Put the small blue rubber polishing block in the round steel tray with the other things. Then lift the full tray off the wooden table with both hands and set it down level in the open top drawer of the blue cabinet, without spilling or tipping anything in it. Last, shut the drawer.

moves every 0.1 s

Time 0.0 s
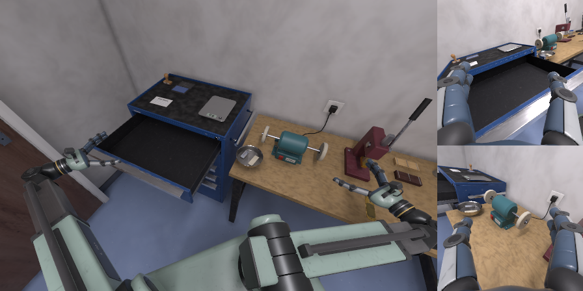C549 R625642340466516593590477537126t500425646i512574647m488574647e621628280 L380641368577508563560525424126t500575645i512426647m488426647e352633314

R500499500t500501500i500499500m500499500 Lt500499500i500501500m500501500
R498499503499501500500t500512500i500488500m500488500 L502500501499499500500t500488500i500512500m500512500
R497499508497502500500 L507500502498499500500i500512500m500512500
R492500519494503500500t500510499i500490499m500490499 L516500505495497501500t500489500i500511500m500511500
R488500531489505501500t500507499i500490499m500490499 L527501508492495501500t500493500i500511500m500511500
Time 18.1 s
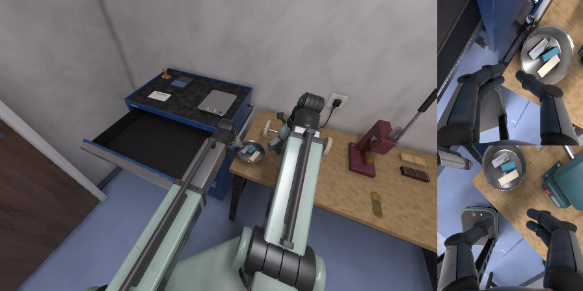C549 R561637371489598517590502544055t500464645i512536647m488536647e560585338 L516668389515594530598481511017t500518646i512483647m488483647e497611347

R509498499501505501500 L508503511
R502512507501506501500 L508502511501499499500
R495524515501507501500 L507502510
R492529519501508502500 L506501509
R492527519501507502500 L506501508500499500500
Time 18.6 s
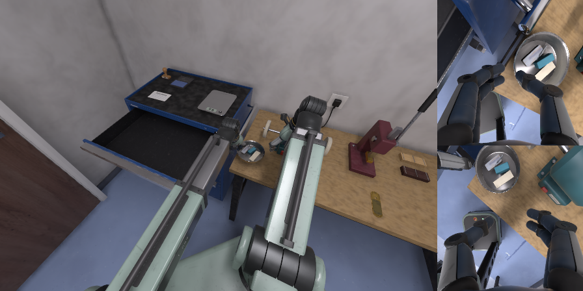C549 R563642374488597520593504536055t500464645i512536647m488536647e561589339 L519669393515594531597480512017t500518646i512483647m488483647e500612351

R494523519501506501500 L505501507
R496525523502506501500 L505501506
R496530531502507502500 L504501506
R497537540503509502500 L503501505
R496542546503511503500 L502501505
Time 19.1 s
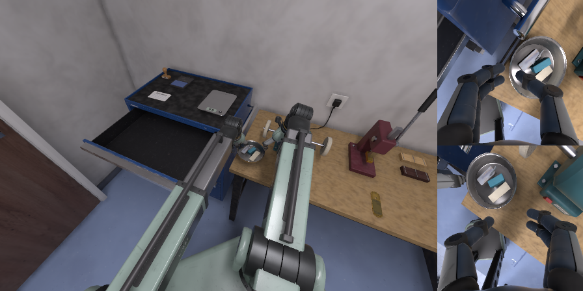C549 R561654385488597523596506526055t500464645i512536647m488536647e560599348 L521670396515594531597481512017t500518646i512483647m488483647e502613354

R496541545503511502500 L502501503
R496537541502510502500 L501500503
R498528531502507502500 L501500502
R498519521502505501500
R499509511
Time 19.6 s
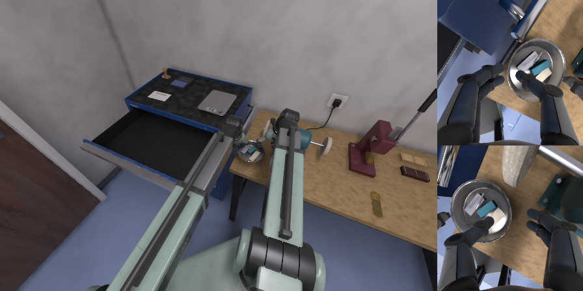C549 R560669401488596527599509514055t500464645i512536647m488536647e560611361 L522671397515594531597481512017t500518646i512483647m488483647e503613355

R499503504
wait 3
R499499500
hold
hold
R499500500t500512500i500488500m500488500 L500500500500499500500
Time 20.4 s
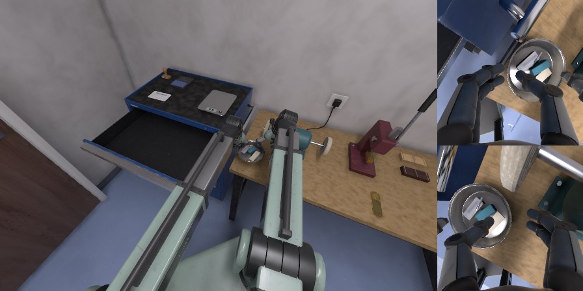C549 R559670402488595528599508513054t500464645i512536647m488536647e559612361 L522671397515594531597481512017t500518646i512483647m488483647e503613355

R499502499501500501500 L500502500
R499506499502501501500t500512500i500488500m500488500 L500506499
R499509499503501502500t500508500i500492500m500492500 L500509499
R499511499503501502500t500503499i500497499m500497499 L501510499
R498512499504500502500t500504500i500496500m500496500 L501510500
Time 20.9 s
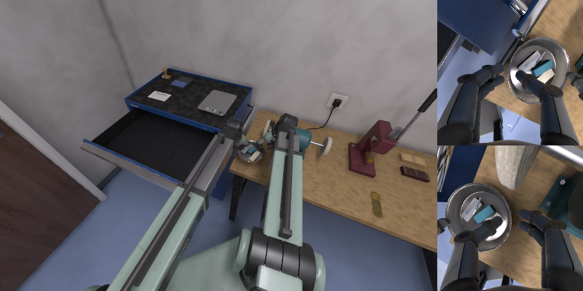C549 R559673402486594531599510512026t500478645i512521646m488522646e560615360 L522674397514594531597481513017t500518646i512483647m488483647e503616355

R498511499t500501500i500499500m500499500 L501509500
R498509499t500504499i500497499m500497499 L501508500
R498508499t500500501i500499500m500499500 L501508500
R498508499t500503499i500497499m500497499 L500508500
R498508500t500501501i500498501m500497501 L500508500
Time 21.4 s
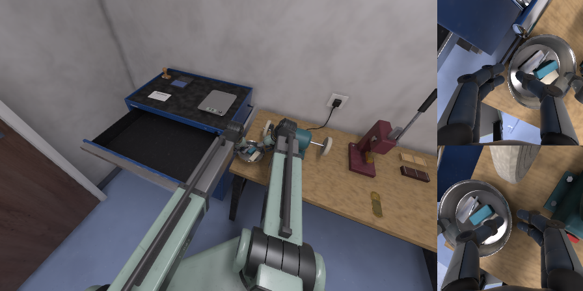C549 R559678402486593533599511513020t500481645i512519646m488519646e560619358 L523678397514594531597481513017t500518646i512483647m488483647e504619355

R498508500t500502499i500499500m500499500 L500507500
R498507500t500500501i500499501m500499501 L500506500
R499505500t500503499i500498499m500498499 L500504500
R499502500t500499500i500501500m500501500 L500502499
Rt500499500i500499500m500499500
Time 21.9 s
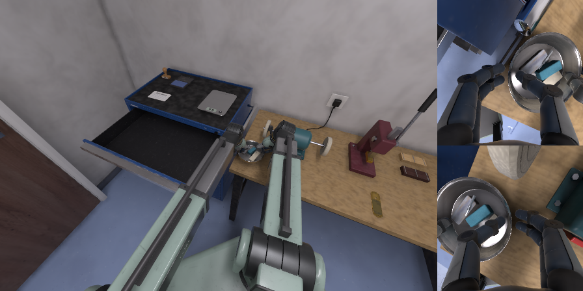C549 R558680402485593533599511513017t500483645i512517646m488517646e560621358 L523680397514594531597481513017t500518646i512483647m488483647e504621355

Ri500500501
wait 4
Rt500504500i500494499m500496500 Lt500495500i500505500m500505500
hold
Ri500495500m500495500 Lt500495500i500505500m500505500
Rt500504500i500496500m500495500 Lt500495500i500505500m500505500
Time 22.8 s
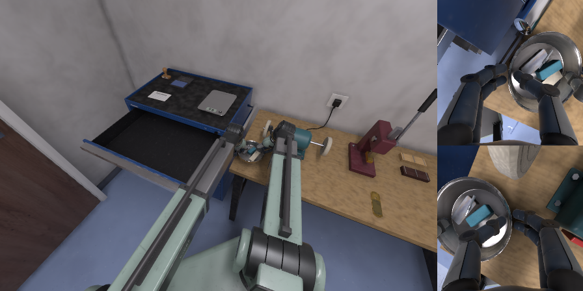C549 R558680402486593533599511513010t500485645i512512646m488513646e560621358 L523680397514594531597481513009t500513646i512487647m488487647e504621355

Ri500496500m500495500 Lt500495500i500505500m500505500
Rt500504500i500495500m500495500 Lt500495500i500505500m500505500
Rt500504500i500495500m500495500 Lt500497500i500505500m500505500
Rt500502500i500495500m500495500 Lt500497498i500503499m500502499
Rt500502499i500498499m500498499 Lt500491495i500507496m500505497
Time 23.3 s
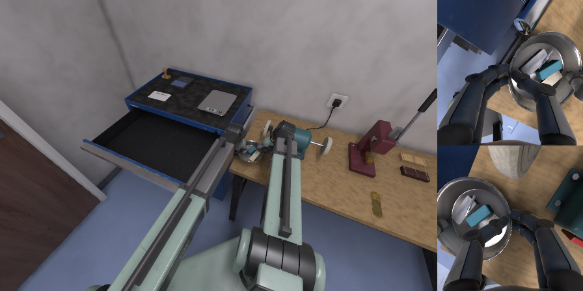C549 R558680402486593533599511513000t500489645i512507647m488507647e560621358 L523680397514594531597481513000t500510646i512492647m488493647e504621355

Rt500508496i500495497m500495497 Lt500486492i500510494m500509495
Rt500513493i500491495m500491495 Lt500485493i500511495
Rt500513493 L499499500i500511495
Rt500513494i500491496m500490496
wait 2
R499495499 L499495499
R499491498 L498491498
R497484495500499500500 L497484494500499500500
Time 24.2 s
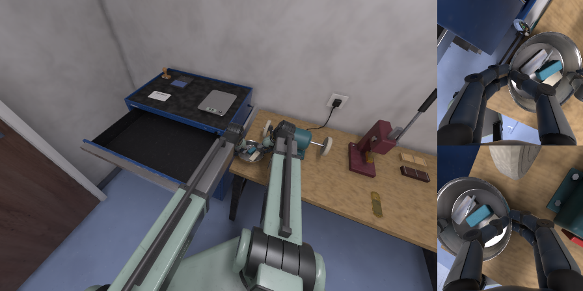C549 R558680402485593533599511513000t500491644i512506646m488505646e560621358 L523680397514594531597481513000t500508645i512492646m488494646e504621355

R495477491500498500500 L494477488500498500500
R491469485500496500500 L492468480500496500500
R488462480500494500500 L489462473500494500500
R484456477500493500500 L485456468500493500500
R479452476500492500500 L480453465500492500500
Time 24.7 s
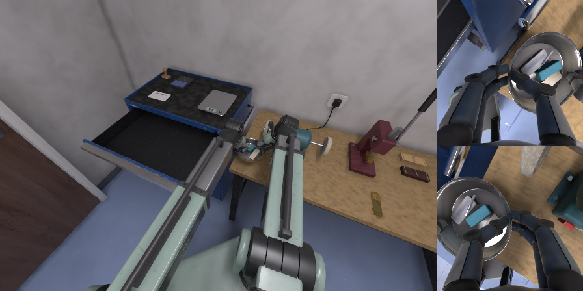C549 R555667396484593532598511519000t500491644i512506646m488505646e557611352 L520667389512594532596481519000t500508645i512492646m488494646e502610346

R470456478500492500500 L472456468500492500500
R463462482500492500500 L464462472500492500500
R457473488500493500500 L459473480500493500500
R456481494500493500500 L458481486500493500500
R460490498499494500500 L462490492500494501500
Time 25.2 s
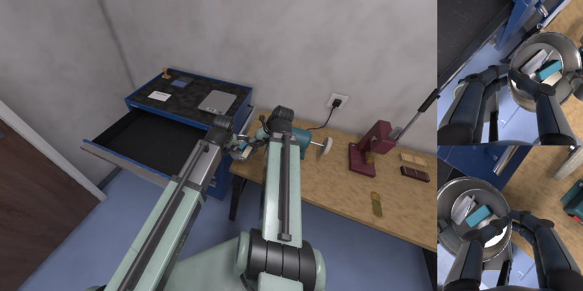C549 R540653389480593530595510529000t500491644i512506646m488505646e547600346 L506653378509594534593480530000t500508645i512492646m488494646e491599334

R466494501499495500500 L468494495500495501500
R473497502 L474497497
R476498503500497501500 L477498498499497500500
R473499504500496501500 L474498499500496500500
R466499505500495500500 L468499499500495500500
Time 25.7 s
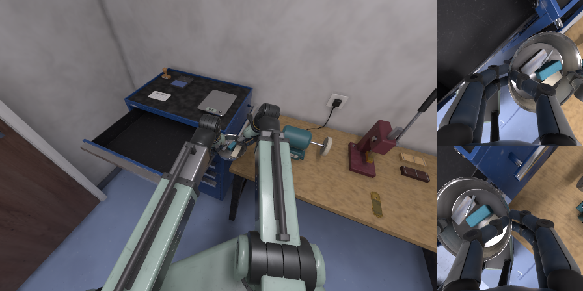C549 R528652389478594528593511535000t500491644i512506646m488505646e539599347 L495652377507594534592481535000t500508645i512492646m488494646e483598332

R456499507500494500500 L458499500500494501500
R447498509501494500500 L450499501500494500500
R441498510501495500500 L443498504500495500500
R438498511 L439498507
R437499511 L437498509
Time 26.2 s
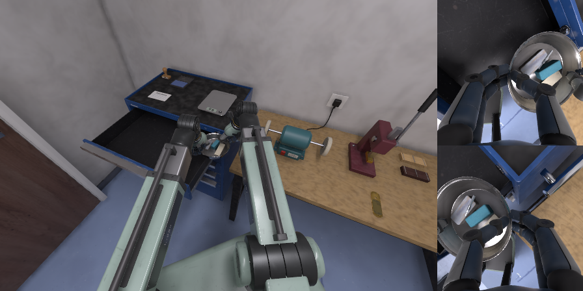C549 R506652393477594527590510542000t500491644i512506646m488505646e523599352 L474651378504594534589480542000t500508645i512492646m488494646e467598332

R437499512 L437498511
R437499512 L437499512
R437498513 L437499513500500501500
R437499513 L437499513i500512494
R438500513500501501500 L437500513
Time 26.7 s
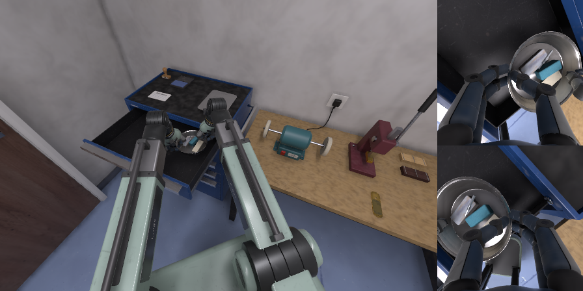C549 R480652398477594527590510542000t500491644i512506646m488505646e502598358 L448652383504594534589481542000t500508645i512492646m488494646e447598337

R442504513 L441504513
R447509512 L447509512
R458517509 L458516509
R470523506 L469523506500501500500
R483532503 L482532503
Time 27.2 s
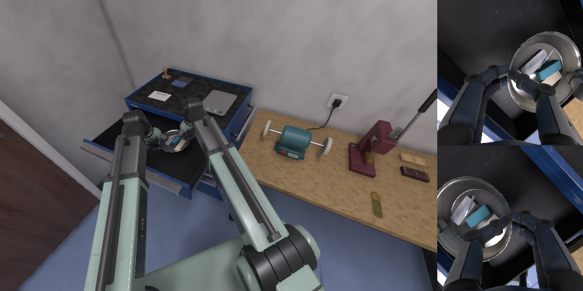C549 R460659404477594527591511541000t500491644i512505646m488505646e485604365 L428658389504594534589481541000t500508645i512492646m488494646e431603344

R492537501 L491537502
R498539500 L498539500
R501536499500501500500 L500536500
R501530500 L500529499
R501523500 L500523499
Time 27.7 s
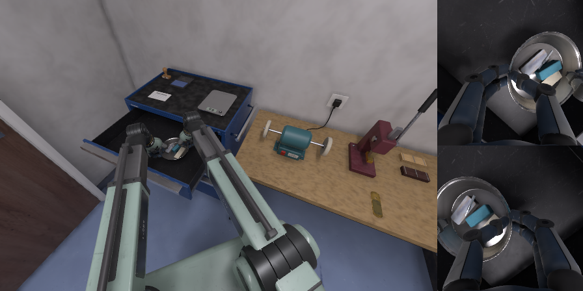C549 R458674404477593527591511540000t500491644i512506646m488505646e484617365 L426674390505594534589481541000t500508645i512492646m488494646e429616345

R500516500m500490495 L500516499
R501511499 L500511499
R501506499 L500506499
hold
hold
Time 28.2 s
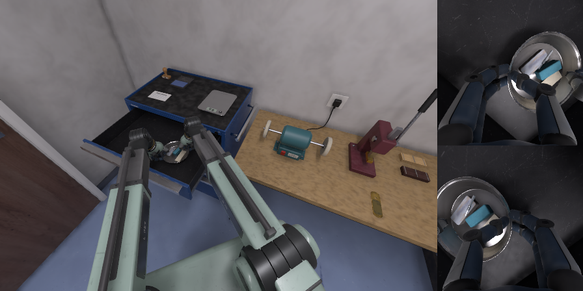C549 R458680404477593527591511540000t500491644i512505646m488505646e484621365 L426679390505594534589481541000t500508645i512492646m488494646e429621344

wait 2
R500501500 L500501500
R500503500 L500503500
R500505500 L500505500
R500506500 L500506499
R500506499 L500506499
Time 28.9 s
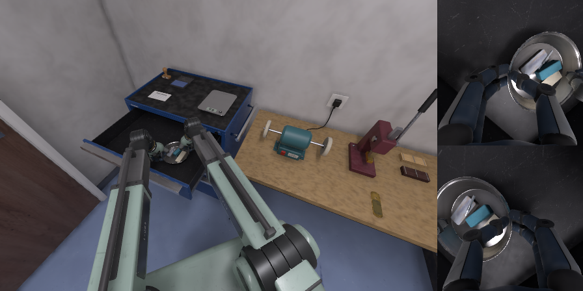C549 R458681404477593527591511540000t500491644i512505646m488505646e484622365 L426681390505594534589481541000t500508645i512492646m488494646e429622345

R500506499 L500506499
R500506499 L499506500m500507497
R500498500 L500498500
hold
hold
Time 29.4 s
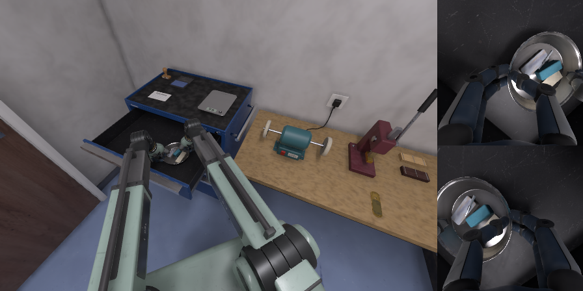C549 R457681403477593527591511541000t500491644i512505646m488505646e482622364 L425681388504594534589481541000t500508645i512492646m488494646e428622343

hold
L500498499
hold
R501499499t500507497i500495498m500493497 Lt500492496i500508496m500504498
Rt500501500i500499500m500499500 L500499500t500499500i500501500m500501500
Rt500498500i500502500m500502500 Lt500502500i500498500m500498500
Rt500497500i500504500m500504500 Lt500504500i500496500m500496500
Rt500493500i500510500m500510500 Lt500508500i500492500m500492500
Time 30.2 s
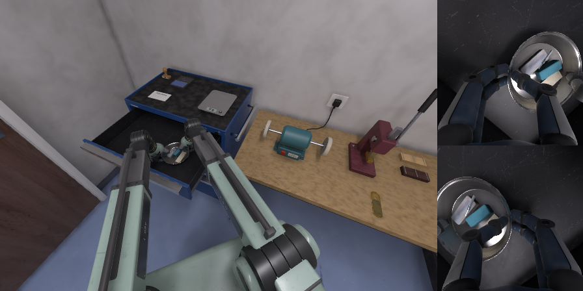C549 R458682404477593527591511540002t500488645i512507646m488507646e484623365 L426682390505594534589481541002t500510645i512490646m488492646e429623345

Rt500491500 Lt500509500i500492500m500491500
Rt500494500 Lt500506500i500495500
Rt500499500
R500498500 L500497499
R500494500i500501500m500501500 L499493499
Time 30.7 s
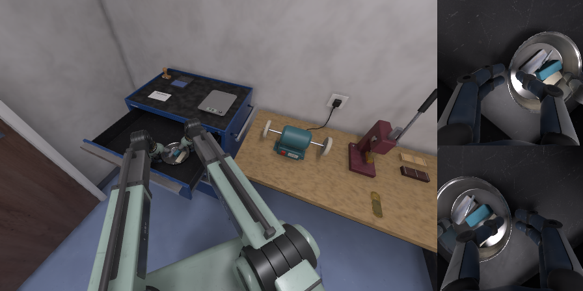C549 R458682404477593527591511540017t500482645i512516646m488516647e484623365 L426682390505594534589481541018t500518645i512483646m488483646e429623345

R501489500 L499487499
R501484500 L498480499
R502478501t500500501 L497472499500502501500
R503468502 L495459498500505502500
R505459501 L492449495499509503500
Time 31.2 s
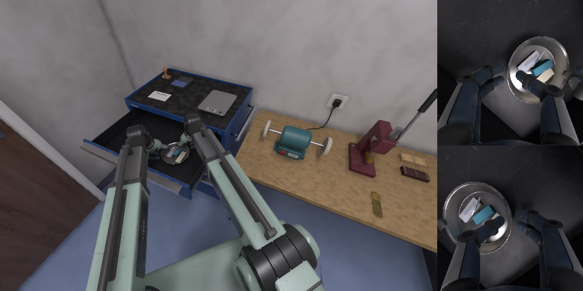C549 R459675404477593527591511540018t500482646i512517647m488517647e484617366 L425673389504594534590482539018t500518645i512483646m488483646e428616344

R509450499 L488441490499512504500
R515446495 L483443482499514504500
R523447489 L477453470499515504500
R529452484 L471467458499515504500
R530461482 L467481448499515505500
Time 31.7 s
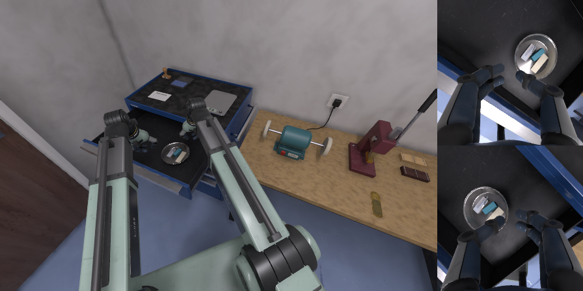C549 R464656403477593527591511540018t500482646i512517647m488517647e490600363 L419653382505595532596487523018t500518645i512483646m488483646e421598337

R527470484 L465491443499515505500
R520480488 L464496440499515505500
R513488492 L465499441498514505500
R506493496 L466501444498514505500
L471506452498513505500
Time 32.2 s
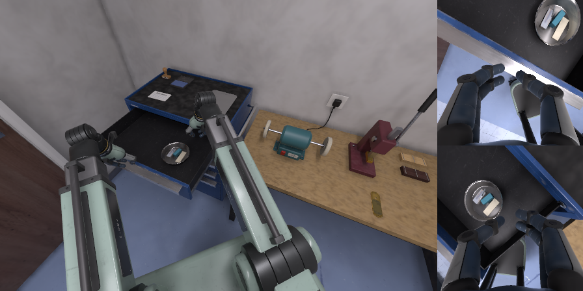C549 R473644395477593527591511541018t500482646i512517647m488517647e496592356 L402648354505595530600495500018t500518645i512483646m488483646e410595314

L479514466499511504500
L488521480499508503500
L495523493499506502500
L500525501499505502500
L503528507499505502500
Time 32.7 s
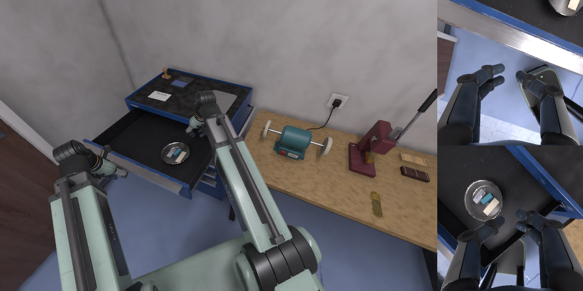C549 R474645397477593527591511540018t500482646i512517647m488517647e497594358 L397658347505596528599499487018t500518645i512483646m488483646e408603309

L505531510500504502500
L505527510500503501500
L504519508
L503509505
hold
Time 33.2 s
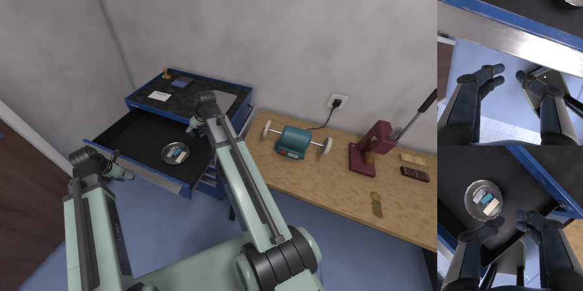C549 R474645397477593527591511540018t500482646i512517647m488517647e497594358 L399668350505596528599500483018t500518645i512483646m488483646e409611312

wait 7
R501500500
hold
hold
R501500500
hold
hold
hold
L502499503
R500499500 L503499506
